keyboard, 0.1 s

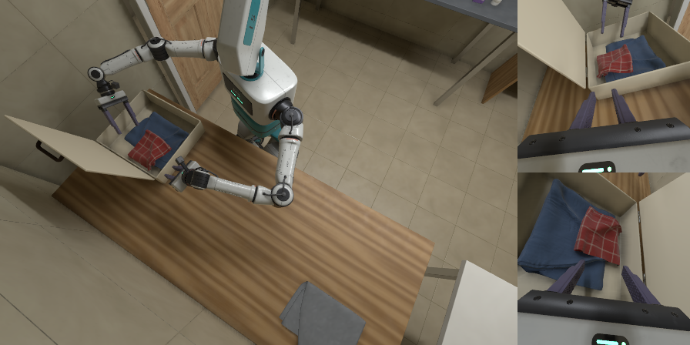R -673 1016 602, 27 73 -63, -52 -44 -73, 89. L -401 965 344, -69 64 34, 54 14 83, 39. Base. Camera 1119, -1 94 33, 100 1 0

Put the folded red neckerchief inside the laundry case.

R> a1 f2 w1 k1 q1 l1
